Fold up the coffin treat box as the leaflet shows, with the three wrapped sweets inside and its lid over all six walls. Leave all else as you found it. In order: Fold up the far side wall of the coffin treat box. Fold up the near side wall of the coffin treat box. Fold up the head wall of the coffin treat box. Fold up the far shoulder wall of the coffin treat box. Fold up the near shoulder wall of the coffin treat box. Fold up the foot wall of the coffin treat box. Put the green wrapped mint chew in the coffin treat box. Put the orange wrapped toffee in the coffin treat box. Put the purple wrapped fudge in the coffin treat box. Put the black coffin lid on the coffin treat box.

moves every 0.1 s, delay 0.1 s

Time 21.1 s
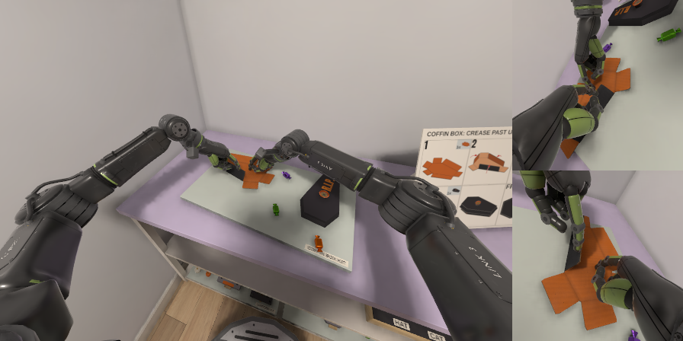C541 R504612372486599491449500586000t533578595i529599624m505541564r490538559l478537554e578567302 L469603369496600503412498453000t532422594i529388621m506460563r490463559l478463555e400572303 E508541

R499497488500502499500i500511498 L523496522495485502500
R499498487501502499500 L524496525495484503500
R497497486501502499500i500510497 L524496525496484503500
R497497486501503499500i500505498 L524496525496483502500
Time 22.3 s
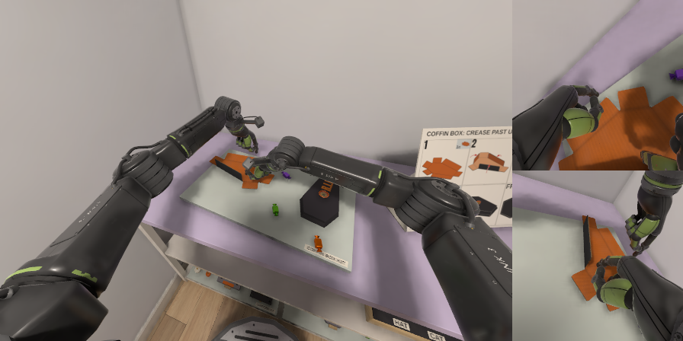C541 R501609358489599496457499590000t533578595i529610622m505541564r490538559l478537554e583565300 L491605393492598481456479413000t532422594i529390622m506460563r490463559l478463555e439564320 E508541

hold
hold
hold
hold
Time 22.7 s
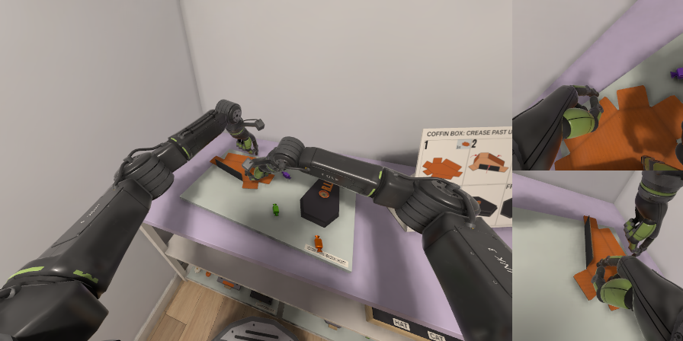C541 R501609358489599496457499590000t533578595i529610622m505541564r490538559l478537554e584565300 L492606393493598481456479413000t532422594i529390622m506460563r490463559l478463555e440564320 E508541

L499499498
hold
hold
hold
R501507501501501500500 L499507500
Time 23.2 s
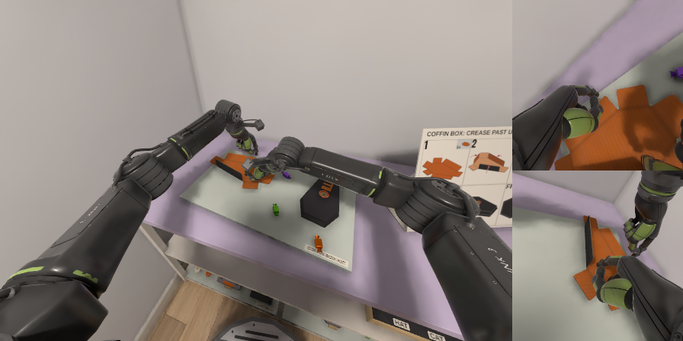C541 R501609358489599496457499590000t533578595i529610622m505541564r490538559l478537554e584565300 L491606393493598481456479413000t532422594i529390622m506460563r490463559l478463555e439564320 E508541

R501516502501501499500 L498514500
R501520500 L498512496500500501500e496505498
R501518498 L497504492e490502498
R502515496 L497501489i500499499
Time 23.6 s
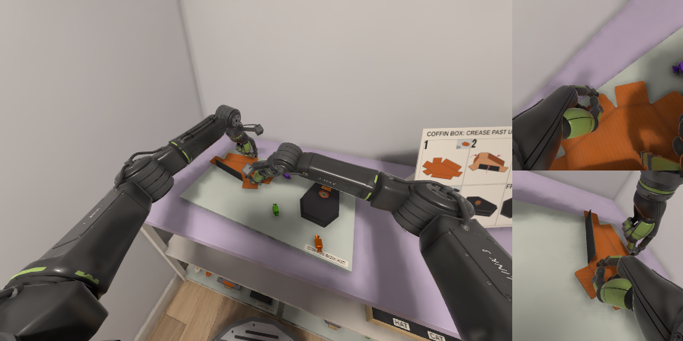C541 R501614359489599498457497590000t533578595i529611621m505541564r490538559l478537554e584568299 L491611392492598481456480413000t532422594i529389621m506460563r490463559l478463555e437566319 E508541

L497501490
R501512499
L499501496i501506502
Ri499495502 Li501507503
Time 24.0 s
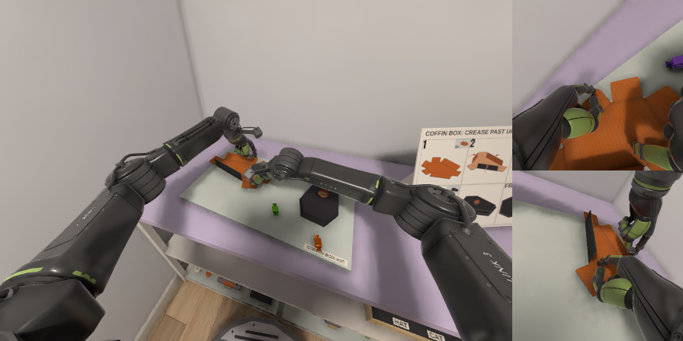C541 R501615359487599500457494590000t533578595i530614620m505541564r490538559l478537554e585569299 L490611390492598482457480412000t532422594i528381617m506460563r490463559l478463555e434567319 E508541

Li501509504
Ri498494502 Li501511505
Ri498493502 Li501513505
Ri498492503 L499497497496501502500i501514505
Ri497493503 L499493495492501504500i501515506
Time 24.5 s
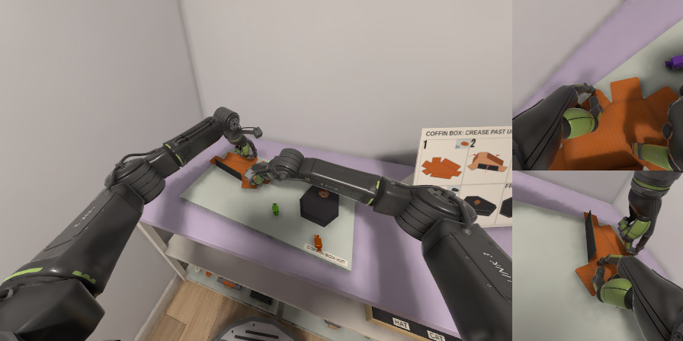C541 R501615359487599501457494590000t533578595i530613620m505541564r490538559l478537554e585569299 L490610390492598482457480412000t532422594i529382617m506460563r490463559l478463555e434567319 E508541

L499490494490501504500i501516506
Ri497492503 L498489494491502503500i501517507
Ri496491503 L497490493493504501500i501518507
L496491492496504499500i500518507
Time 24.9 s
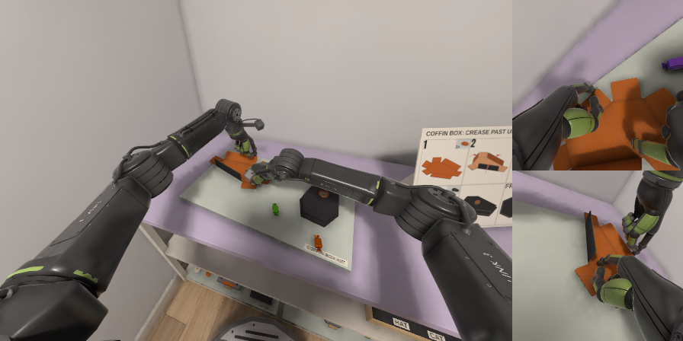C541 R500615359486599501457494590000t533578595i530613620m505541564r490538559l478537554e585569299 L489606389488595471458469415000t532422594i529383618m506460563r490463559l478463555e440562321 E508541

L494491491498504498500i499516505
L494493491499505498500
Ri496491504 L496495494i498510502
Li499505501
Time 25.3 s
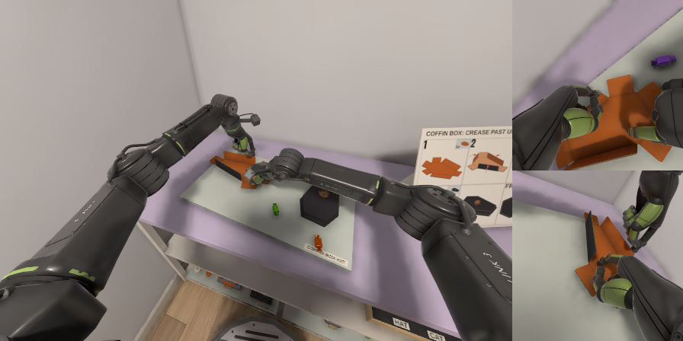C541 R500615359487599501457494590000t533578595i530613620m505541564r490538559l478537554e585569299 L487603385489594469451468419000t532422594i530399624m506460563r490463559l478463555e436562320 E508541

Ri496490504 L499498499500501500500i499502500
Ri495488504
Ri495487505 Li499500500
Li499500500
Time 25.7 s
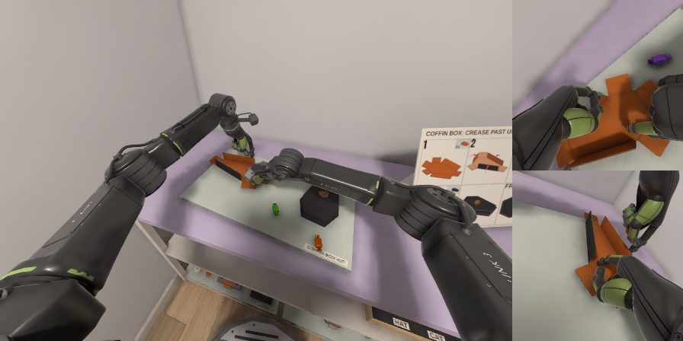C541 R500615359486599501457494590000t533578595i530613620m505541564r490538559l478537554e585569299 L487602385489594469451468419000t532422594i529399624m506460563r490463559l478463555e436562320 E508541

Ri495486505 Li499499500
Li500498499
Li499500500
Li500499500
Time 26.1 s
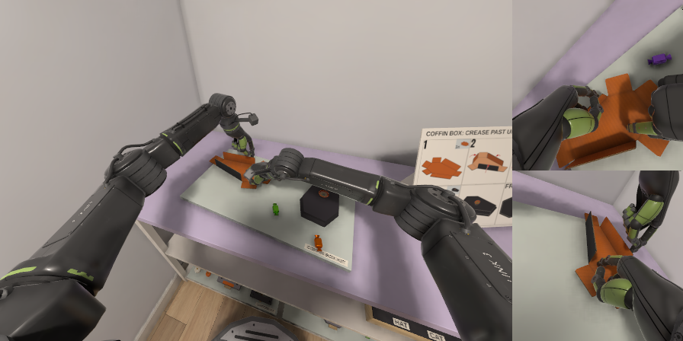C541 R500615359486599501457494590000t533578595i529612621m505541564r490538559l478537554e585569299 L487602385489594469450468419000t532422594i528395623m506460563r490463559l478463555e436562320 E508541

Li500499500
Ri496486505 Li501498500
Ri496485505 Li501499499
hold
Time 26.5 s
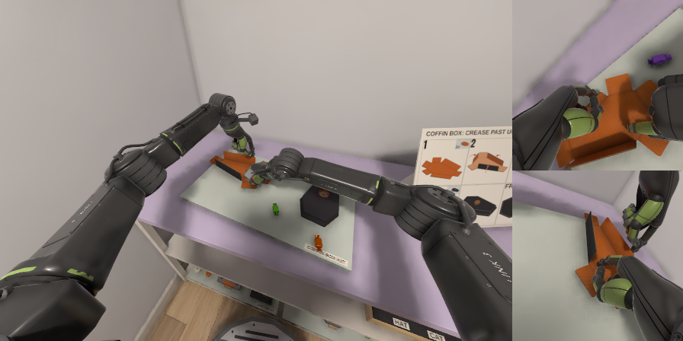C541 R500615359486599501457493590000t533578595i529612621m505541564r490538559l478537554e585569299 L487602385489594469451468419000t532422594i528392622m506460563r490463559l478463555e436562320 E508541

Ri496486504 Li501500500
hold
Ri496486504
Ri496484504 Li501502500
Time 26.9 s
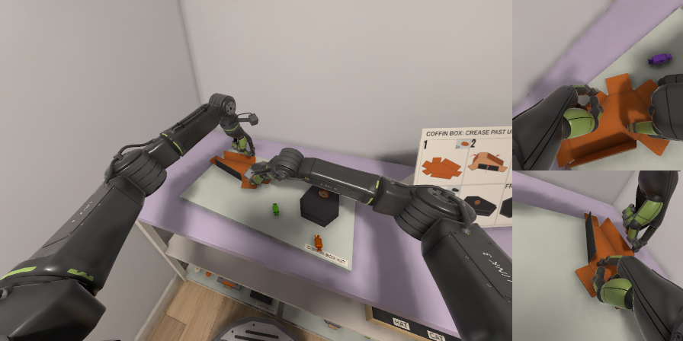C541 R500615359486599501457493590000t533578595i529612621m505541564r490538559l478537554e585569299 L487602385489594469451468419000t532422594i528389621m506460563r490463559l478463555e436562320 E508541

L498499494500502498500i501501500
Ri496483504 L494499487500504497500i501502500
L492504484500505496500
L492509484500505496500i501504502
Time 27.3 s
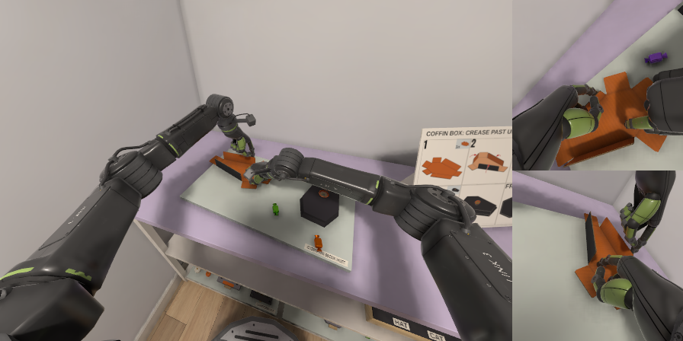C541 R500615359486599501457493590000t533578595i529611621m505541564r490538559l478537554e585569299 L486602383490595470448469420000t532422594i529388620m506460563r490463559l478463555e432564319 E508541

Ri496483505 L493515484500505496500i501504502
L494518486500504497500i501505502
Ri495482505 L496514491
L498506496500501500500i500506502
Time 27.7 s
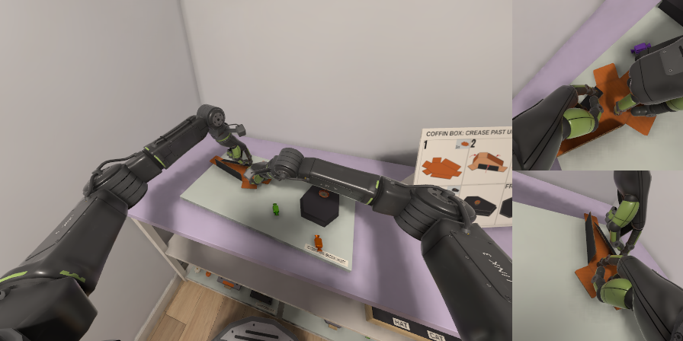C541 R500615359486599501457493590000t533578595i529611621m505541564r490538559l478537554e585569300 L483608377494596471441473424000t532422594i529388620m506460563r490463559l478463555e423570316 E508541

L500502498
R504512497i496482505 L501501499i499506502
L502492504i499507503
R504511497 L503480509
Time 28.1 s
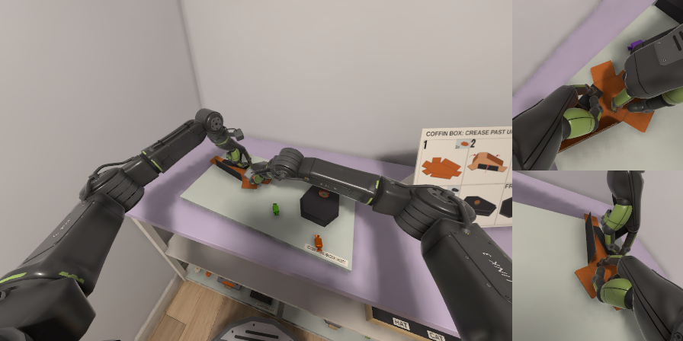C541 R500615359486599501457493590000t533578595i529610621m505541564r490538559l478537554e585569300 L483609376494596472440474424000t532422594i530388620m506460563r490463559l478463555e422571315 E508541

R503500498 L505471515
R503486500 L506471518i499502501
R502469500 L505478512i499498499e516481507
R502456498i499496501 L502485503501501500500i500496498e504488502
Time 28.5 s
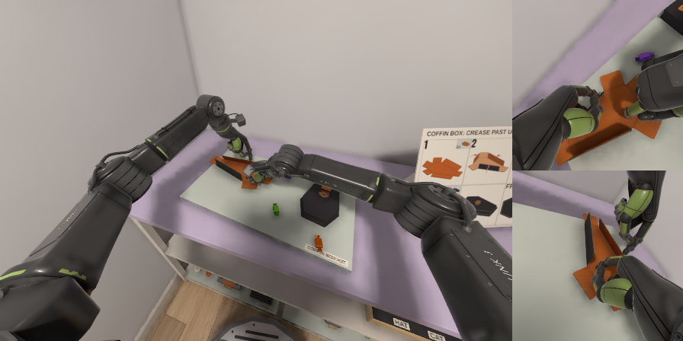C541 R501611359489599498457497590000t533578595i525595625m505541564r490538559l478537554e584564300 L485598382494595471440473424000t532422594i529395623m506460563r490463559l478463555e430562318 E508541

R515466495499498499500i502509498 L495492493502506501500i500496498
R533486495501495498500i503512497 L489496488503513502500
R546498495502493497500i503510497 L487501486504516502500
R548500495502493497500i502509497 L489505487504517502500
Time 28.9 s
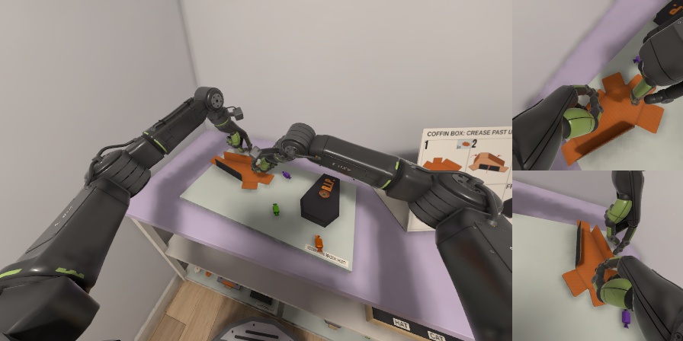C541 R508600358491600497454498589000t533578595i526601624m505541564r490538559l478537554e590560298 L482596380490596474434474430000t532422594i529391621m506460563r490463559l478463555e427562318 E508541

R547504495501493498500 L491513492504518503500
R542510495501493498500 L494518499504518502500
R528518497501495498500 L497519502503514502500
R512523500501497498500 L499515502502508501500
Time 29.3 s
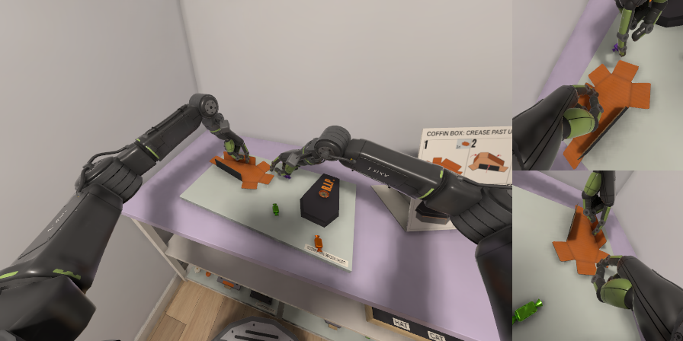C541 R529603357495600500445497583000t533578595i528610621m505541564r490538559l478537554e605562288 L477602378480597485417475450000t532422594i529391621m506460563r490463559l478463555e423566316 E508541

R502517500501498499500 L499509501501504500500
hold
L500498499
hold
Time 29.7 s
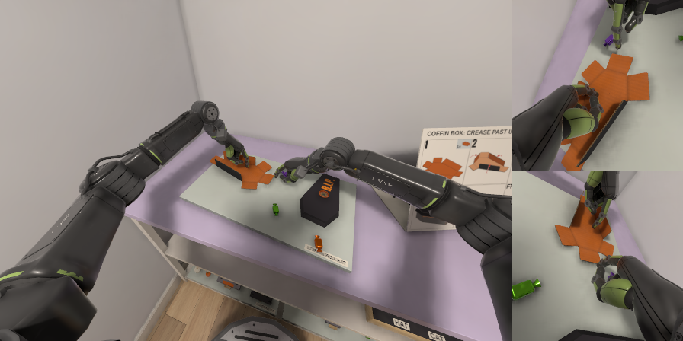C541 R530609357496600500442497582000t533578595i528610621m505541564r490538559l478537554e605564288 L477605379479597487415475454000t532422594i529391621m506460563r490463559l478463555e423567316 E508541

R500500499 L500499499
R499506499 L501506499
R497513499499500500500 L502513498500499500500
R495512500 L501515498
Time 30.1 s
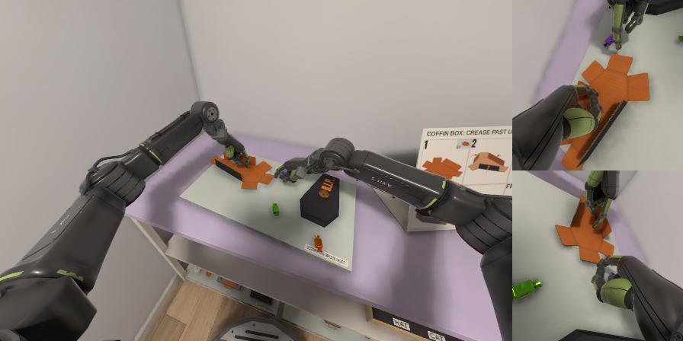C541 R530610357496600501443497582000t533578595i528610621m505541564r490538559l478537554e605565288 L477606379479597487415475454000t532422594i529391621m506460563r490463559l478463555e423568316 E508541

R494505502 L498513498
R493500503 L497509498
R493499504i501501500 L498509498
R494496503
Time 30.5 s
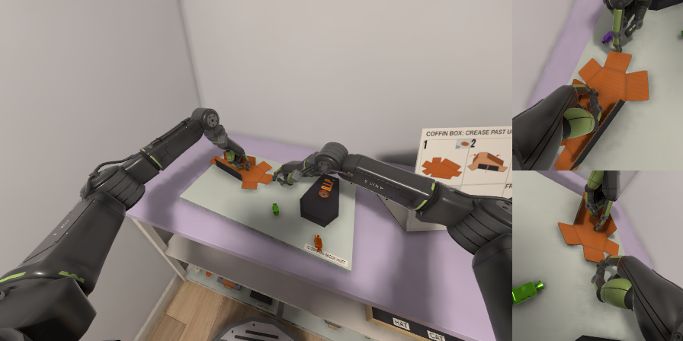C541 R528613358496600500443498582000t533578595i527606623m505541564r490538559l478537554e602566290 L478610379481597488415478453000t532422594i528390621m506460563r490463559l478463555e422570316 E508541

R495491502
R493486503i503508497
R490482504499500499500i504510496
R485484506498500498500 Li501500501
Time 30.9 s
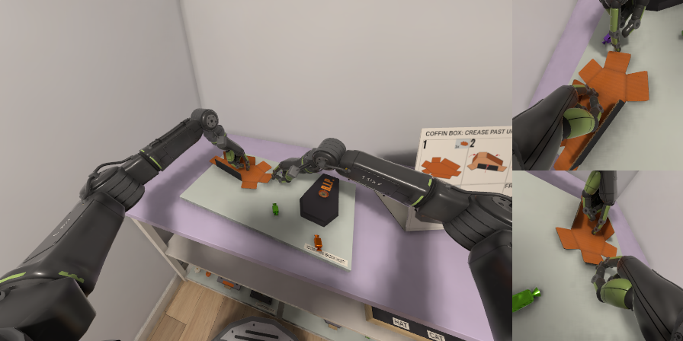C541 R526609359496600500443498582000t533578595i527603624m505541564r490538559l478537554e600564292 L478610380482598488414478453000t532422594i528391621m506460563r490463559l478463555e422570316 E508541

R480488509498499498500i504509497
R476496512498499498500i502505498 Li501500500
R474503514498500497500 Li501499500
R476512512 Li501500500
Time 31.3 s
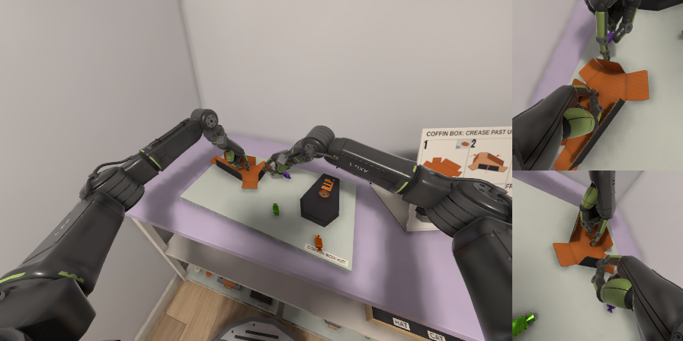C541 R519606363499600497442502582000t533578595i530612621m505541564r490538559l478537554e593562297 L478610379482598488414479453000t532422594i529390622m506460563r490463559l478463555e422570316 E508541

R481517510499500498500i500501499
R490513505i499500500
Ri499499500 Li500501500
L500507497
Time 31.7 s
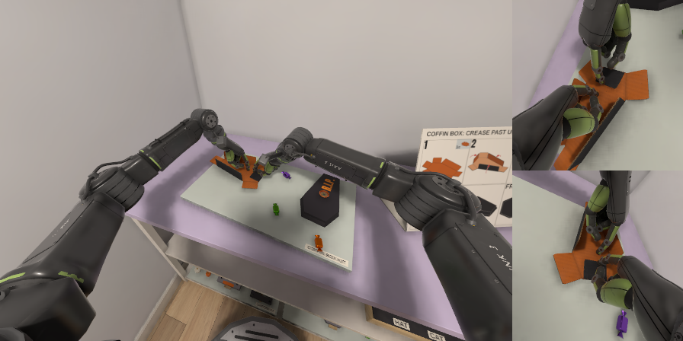C541 R511611367502600495443505582000t533578595i530614619m505541564r490538559l478537554e583563301 L478610379482598488414479453000t532422594i529389621m506460563r490463559l478463555e422571315 E508541

R502500499i499499501 Li500500499
R506490497i499499501 Li500501500
R510479495i499498501 L500506498
R515471492i499496501 L501497498
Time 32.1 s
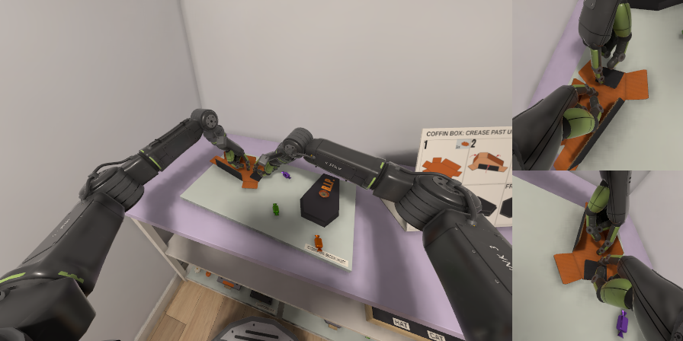C541 R512610366502600495443505582000t533578595i529614620m505541564r490538559l478537554e584563301 L478610379482598488414479453000t532422594i529389620m506460563r490463559l478463555e422571315 E508541

R516471488500501500500 L502488498i500502501
R504480478502506499500i500498501 L505486499500502503500
R489492465504511498500 L507490499501504501500
R479499457506514498500e500499500 L508495499501504500500
